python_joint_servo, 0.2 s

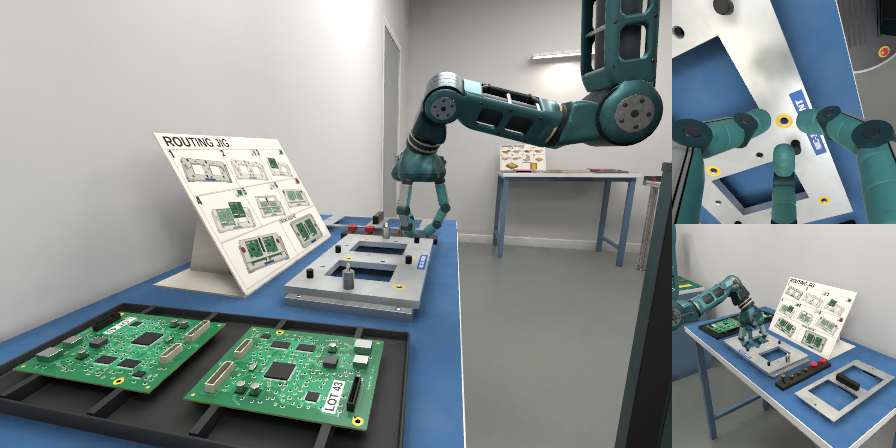R joints -19 -14 119 -35 -87 -119, 330 20 82, 0 1 -100, -69 72 1, 25, tips 0 -21 152, 18 10 152, -18 10 152. Torso joints 833. Base. Camera 188 687 232, 42 -88 -21, -90 -43 -2
arm.servo_j([-0.328, -0.243, 2.081, -0.615, -1.513, -2.069])
arm.gripper.move(0.025)
arm.move_thumb(0.000, -0.021, 0.152)
arm.move_index(0.018, 0.010, 0.152)
arm.move_middle(-0.018, 0.010, 0.152)
torso.move(0.833)
base.move(0.000, 0.000, 0.000)

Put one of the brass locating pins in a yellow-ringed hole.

arm.servo_j([-0.078, -0.219, 2.057, -0.624, -1.508, -2.078])
